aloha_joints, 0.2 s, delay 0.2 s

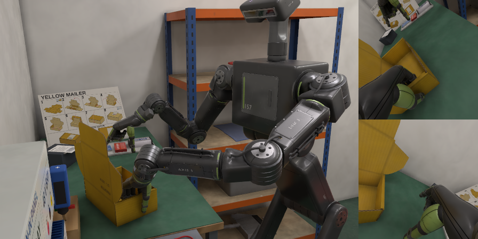R joints 8 32 5 126 11 -88 36, 470 -368 126, 25 -4 -97, 86 -44 24, 67, tips 15 -9 124, 15 103 125, 6 43 75, -10 40 66, -21 39 60. L joints 65 9 -72 61 87 -63 -47, 522 -64 30, 0 2 -100, -1 100 2, 4, tips 16 -38 124, 22 -57 126, 3 -56 125, -11 -54 120, -27 -54 109. Torso joints 456. Base. Camera 877 761 556, -50 -82 -27, -85 52 -3
[1.127, 0.149, -1.263, 1.069, 1.515, -1.092, -0.813, 0.04, 0.016, -0.038, 0.124, 0.022, -0.057, 0.126, 0.003, -0.056, 0.125, -0.011, -0.054, 0.120, -0.027, -0.054, 0.109, 0.140, 0.560, 0.094, 2.200, 0.190, -1.527, 0.633, 0.70, 0.015, -0.009, 0.124, 0.015, 0.103, 0.125, 0.006, 0.043, 0.075, -0.010, 0.040, 0.066, -0.021, 0.039, 0.060, 0.456, 0.000, 0.000, 0.000]

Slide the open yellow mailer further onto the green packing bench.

[1.131, 0.054, -1.263, 0.998, 1.551, -1.153, -0.960, 0.00, 0.015, -0.058, 0.116, 0.021, -0.045, 0.121, 0.004, -0.053, 0.123, -0.011, -0.052, 0.119, -0.027, -0.053, 0.109, 0.015, 0.543, 0.287, 2.247, 0.115, -1.628, 0.749, 0.61, 0.016, -0.005, 0.124, 0.015, 0.098, 0.126, 0.006, 0.043, 0.074, -0.010, 0.040, 0.066, -0.021, 0.039, 0.059, 0.456, 0.000, 0.000, 0.000]
